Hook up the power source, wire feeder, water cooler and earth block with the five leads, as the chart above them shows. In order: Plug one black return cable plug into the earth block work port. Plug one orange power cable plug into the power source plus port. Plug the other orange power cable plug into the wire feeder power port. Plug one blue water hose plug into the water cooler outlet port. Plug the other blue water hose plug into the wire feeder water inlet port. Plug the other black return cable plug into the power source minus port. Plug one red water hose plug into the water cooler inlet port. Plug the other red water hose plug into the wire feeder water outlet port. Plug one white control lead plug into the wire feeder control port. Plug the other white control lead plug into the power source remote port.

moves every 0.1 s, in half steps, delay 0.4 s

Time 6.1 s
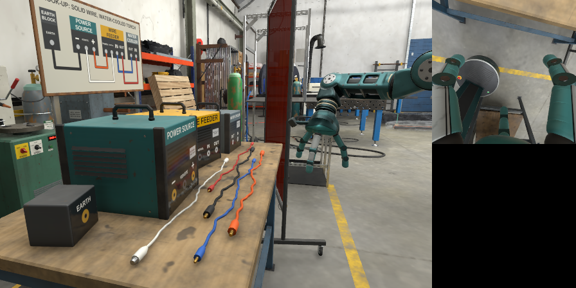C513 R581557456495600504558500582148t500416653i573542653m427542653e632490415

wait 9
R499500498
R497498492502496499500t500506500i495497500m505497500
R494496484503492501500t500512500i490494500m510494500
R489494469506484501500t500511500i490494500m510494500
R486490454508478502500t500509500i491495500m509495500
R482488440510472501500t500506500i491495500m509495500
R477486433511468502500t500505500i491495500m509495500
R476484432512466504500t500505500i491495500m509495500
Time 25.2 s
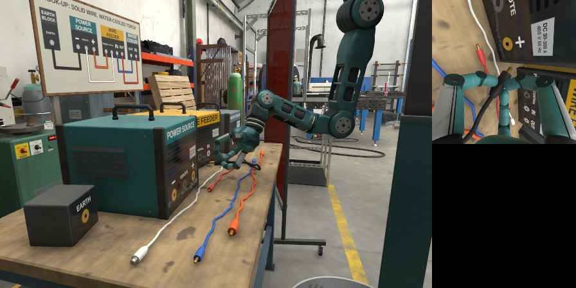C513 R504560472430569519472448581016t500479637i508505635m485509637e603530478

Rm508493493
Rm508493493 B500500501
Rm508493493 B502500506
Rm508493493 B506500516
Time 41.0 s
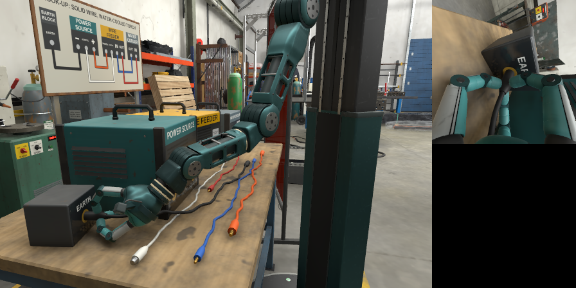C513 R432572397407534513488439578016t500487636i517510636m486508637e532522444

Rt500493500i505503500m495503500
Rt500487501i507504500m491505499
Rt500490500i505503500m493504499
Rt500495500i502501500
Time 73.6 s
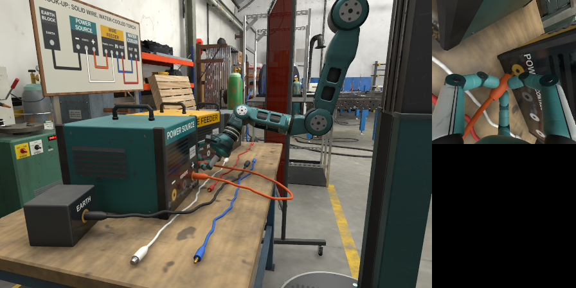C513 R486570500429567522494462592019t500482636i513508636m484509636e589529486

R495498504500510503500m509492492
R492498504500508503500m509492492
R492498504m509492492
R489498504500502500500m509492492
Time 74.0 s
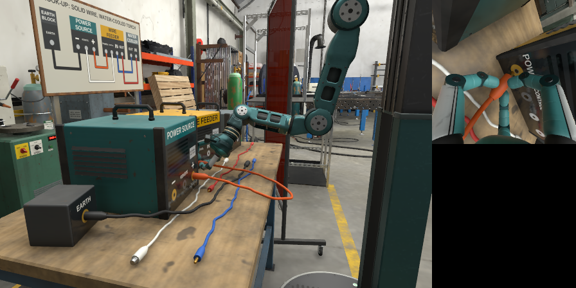C513 R486570500429566524496462592019t500482635i514508636m484509636e589529486

R489500504m509492492
R492500504500502503500m509492492
R494498501502504507500m509492492
R496498499506506512500m509492492
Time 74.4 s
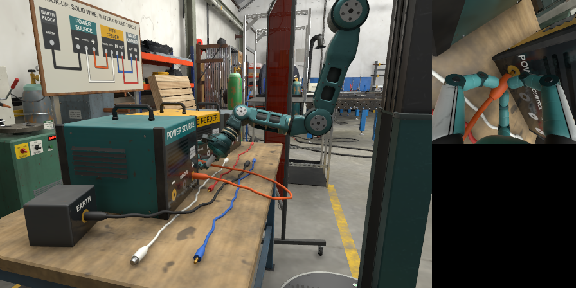C513 R484570501429565527501462592019t500482635i514508636m484509636e589529485

R494498498510508520500m509491492
R494498498511512526500t500507496i493496494m510492491
R494496498509512524500t500508496m511491491
R493496500508508519500i493496494m511491491
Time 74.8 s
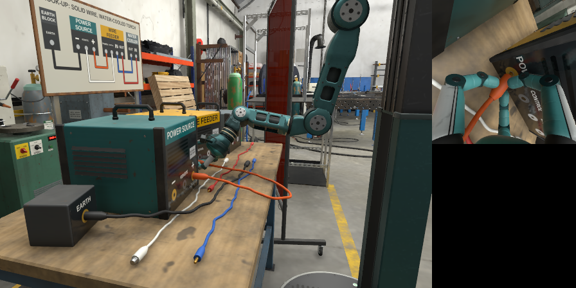C513 R483570502428563530504461592019t500482635i513508636m484509636e588529485

Ri498499499m511490491
R492496504t500508495m511490491
Ri499499500m511490491
Rm511490491
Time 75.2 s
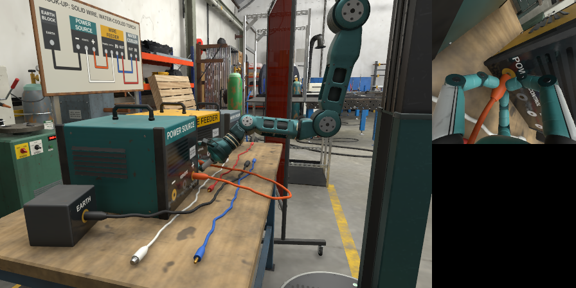C513 R482569502422548540518456588016t500482635i510506632m484509636e595530483

Rm511490491
Ri499500501m511490491
Rt500506496m508492493
R497500500t500502499i499500500m503497498
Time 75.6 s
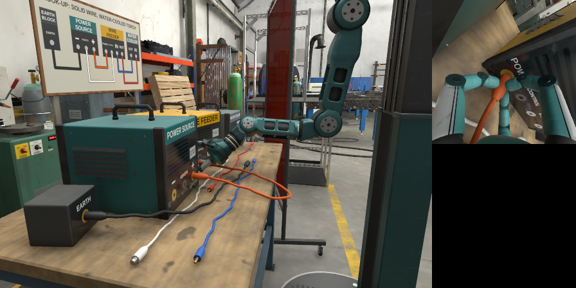C513 R481569502421546541519455587016t500482635i510506632m484509636e595530483

R500500500t500499500i500500499m499500500
R503502500500500503500t500498500i501501499
R504506498504502505500t500498500i502501500m498501500
R508510496504502505500t500497500i503502501
R510510493504500508500i503502501m498501500
R510510493504502508500i502501500m498501499
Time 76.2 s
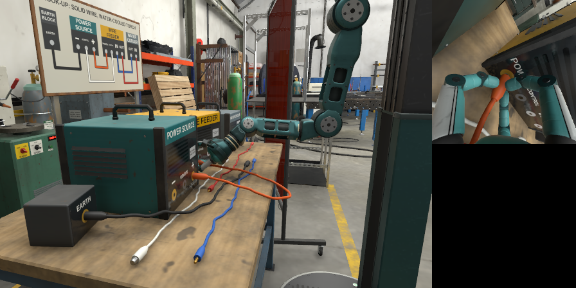C513 R481569502421545541520455587017t500481636i510506632m483510636e596530483

R509508494504502508500
R508508496504502508500
R507508498504502505500m501500500
R504506498i500500499
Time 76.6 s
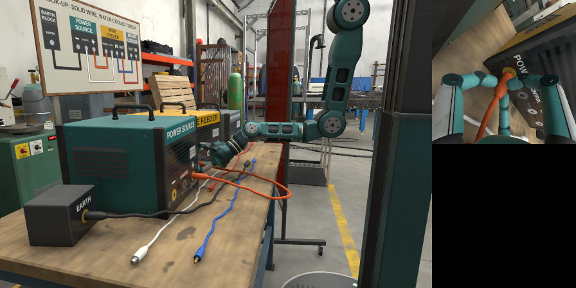C513 R483570501419539543523454586023t500478636i513507633m480511636e598531482

Ri499499499
Rm501499500
Rt500503501i502501503m501499501
Rt500505501i503501503m503498501
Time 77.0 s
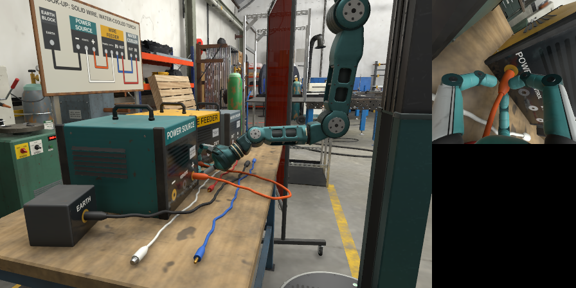C513 R484571501418534545527453584026t500477636i515509634m480512635e601531482

Rm503498501
Rt500505500m504498500
Rt500504500m504497500
Rt500504500m504497500
Rt500504500m500500499
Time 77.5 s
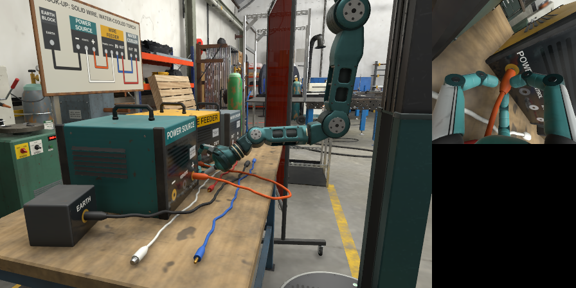C513 R485572500418535545527453584024t500481637i518510636m482510636e601531482

Rt500504500m499500500
Rt500503497i494496496m507496496
Rt500509491i484491488m517490487
Rt500513488i479488483m522488482
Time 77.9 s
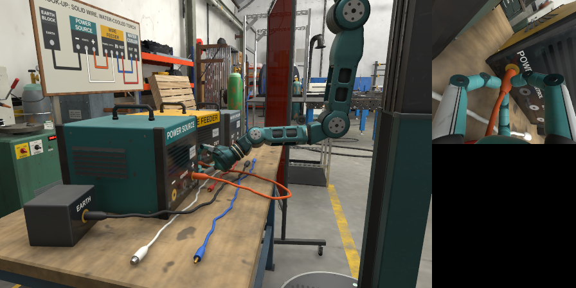C513 R485572501418535545527453584019t500486637i519511637m485508637e601531482

Rt500512490m520489483
Rt500511491
hold
hold
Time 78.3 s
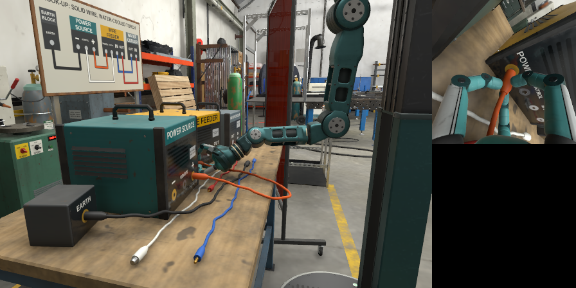C513 R484572501418534545527453584017t500488635i519511636m486508636e601531482

R494500498498506499500t500511492i478488483
R488498499498512496500
R483496502498510496500t500512491i477487482m521489482
R481496506t500514489i475486479m524487479
R477498510t500516487i473485476m526486476
R473498512i472485475m526486475
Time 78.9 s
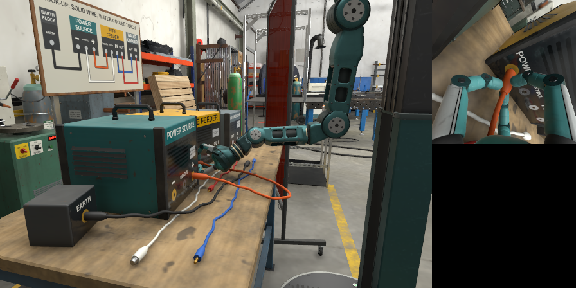C513 R484572500419535547528453584016t500488635i519511636m486508636e601531482

R473496512i472485475m526486475
R477498510i472485475m526486475
R477498510t500517485i473484476
R478498509
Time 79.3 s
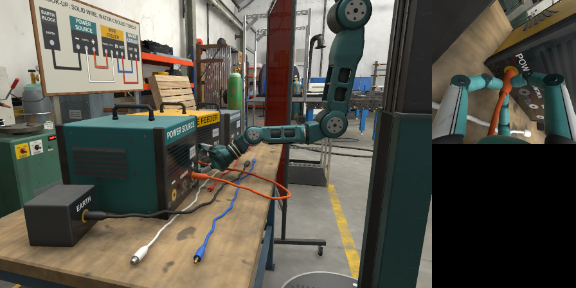C513 R483571500421536550531453583016t500488635i519511636m486508636e598531482

R486500505
R494500501
R497502500
hold
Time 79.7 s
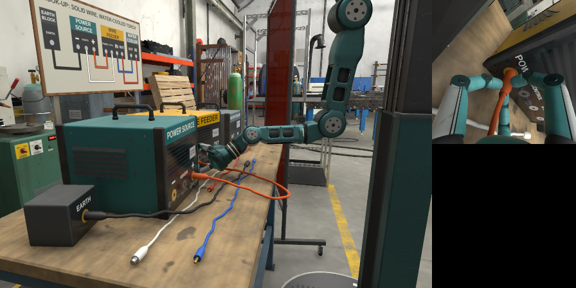C513 R482571501421536550531453583016t500488634i519511635m486508635e597530482

hold
R500500500
R503500500
R500500500t500516487i474485478m525486477
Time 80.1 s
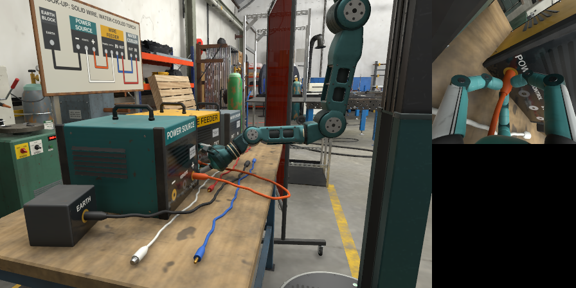C513 R482571501421536550531453583016t500488635i519511635m486508636e598531482

R498500503t500511491i481489486m518489485
Rt500504497i493496496m507496496
R496500502t500499500i500500501m500500501
Rt500498500i501501500m499500500
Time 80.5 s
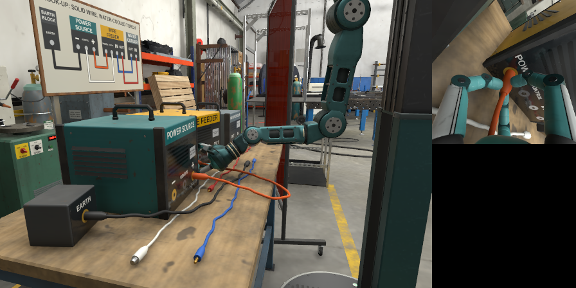C513 R482571501421536550531453583016t500488635i519511636m486508636e598531482

Rt500498500i502501500m498501500
Rt500498500i502501500m498501500
Rt500492501i505503500m495503500
Rt500486502i506504500m492505500
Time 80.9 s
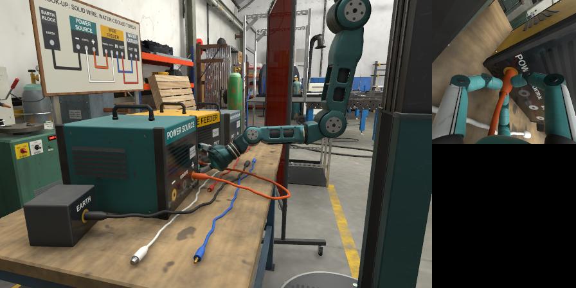C513 R482571501421536550531453583017t500487635i519511636m486508636e598531482

Rt500489501i504502500
Ri501500500m496502500
Rt500499500i498499500
hold
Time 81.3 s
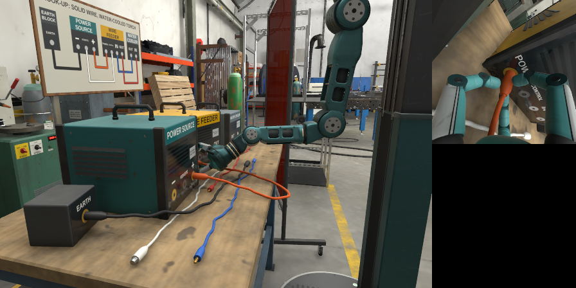C513 R482571501421536550531453583026t500482636i522513636m482510636e598531482

hold
hold
R505492496t500501500
R513482492t500505498i494497497m506496497
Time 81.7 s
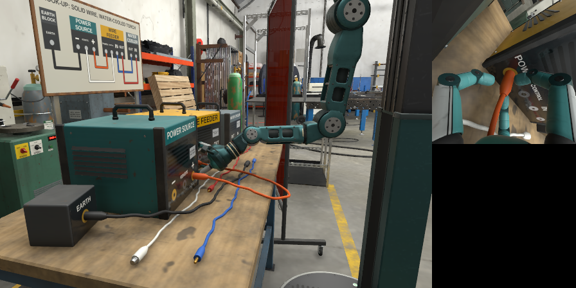C513 R482571501421536550531453583038t500473636i524514636m477513636e597531482

R523468490500502500500t500502500i498499500m502499500
R531458488498504499500t500504498i495497497m506497497
R538456493497510498500t500509495i488493493m512493493
R543460502496518495500t500501500i499499500m502499500
R546470515494526491500t500504499i495497498m505497498
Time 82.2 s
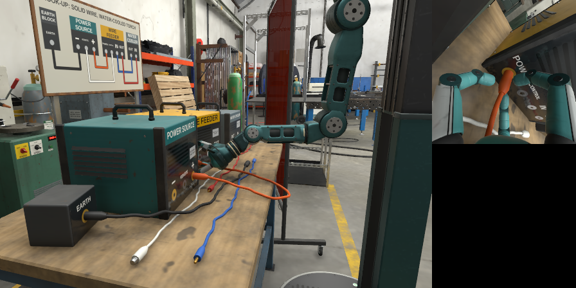C513 R483569500421536550531453583035t500475636i522513636m478513636e599531482

R545480526493530490500t500495504i507504505m493504505
R546486532492534491500
R546488535490536490500
R546492535489536492500
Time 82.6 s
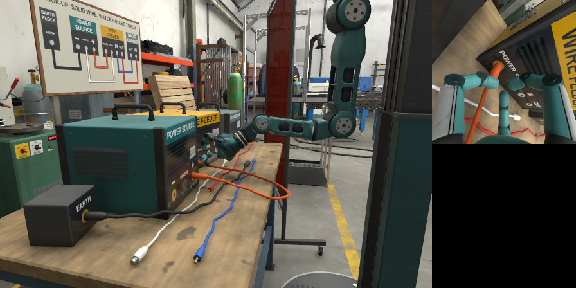C513 R491560499426539555536454581016t500482633i513508631m487507631e606531481

R546494535489536492500t500499500
R546496535489536492500
R545496536488534493500
R545498536486534495500
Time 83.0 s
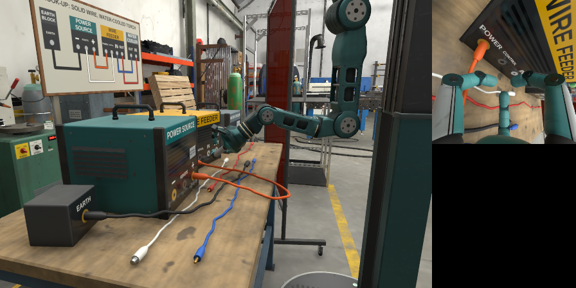C513 R501557505442547566550456575027t500478636i519511635m482511636e609531481

R546500535486536495500
R545504534486536495500
R545508536485536496500
R547516538487536498500
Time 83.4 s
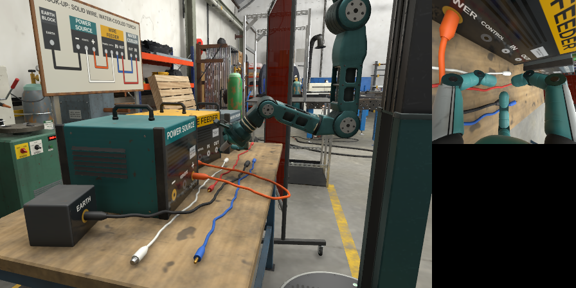C513 R513556514466558574567459562030t500477636i520512636m480511636e609531481

R547524538487534498500
R548534536486534499500
R546540535484534501500
R540538533487532500500
